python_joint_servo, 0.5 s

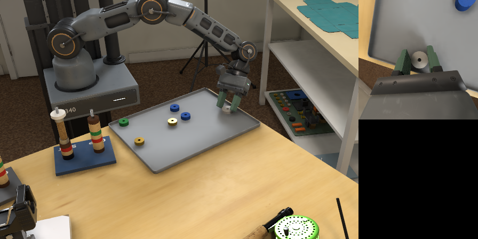R joints -66 64 61 -35 79 -46, 374 444 28, 39 -52 -76, -80 -60 0, 39. Torso joints 412. Base. Camera 1396 -92 729, -79 28 -55, 36 93 -4
arm.servo_j([-1.152, 1.125, 1.071, -0.615, 1.376, -0.805])
arm.gripper.move(0.039)
torso.move(0.412)
base.move(0.000, 0.000, 0.000)

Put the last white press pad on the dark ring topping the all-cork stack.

arm.servo_j([-1.112, 0.911, 1.331, -0.639, 1.319, -0.803])
arm.gripper.move(0.034)
